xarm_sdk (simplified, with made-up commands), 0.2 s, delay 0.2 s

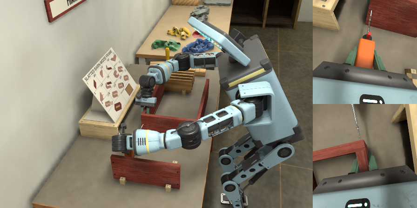R 603 68 94, 6 41 -91, 99 -15 0, 19. L 635 294 91, -11 -74 -66, -99 15 -1, 42. Base. Camera 362 1471 1117, 10 -83 -55, -99 -10 -3
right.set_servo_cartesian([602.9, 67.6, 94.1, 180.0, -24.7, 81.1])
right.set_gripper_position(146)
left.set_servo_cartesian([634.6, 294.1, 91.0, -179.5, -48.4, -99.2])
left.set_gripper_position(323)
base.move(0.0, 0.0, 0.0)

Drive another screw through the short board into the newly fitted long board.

right.set_servo_cartesian([603.0, 67.5, 95.1, 179.6, -24.7, 81.1])
right.set_gripper_position(6)
left.set_servo_cartesian([637.7, 292.7, 83.4, -178.8, -47.9, -99.7])
left.set_gripper_position(247)
base.move(-0.1, -0.2, 0.0)
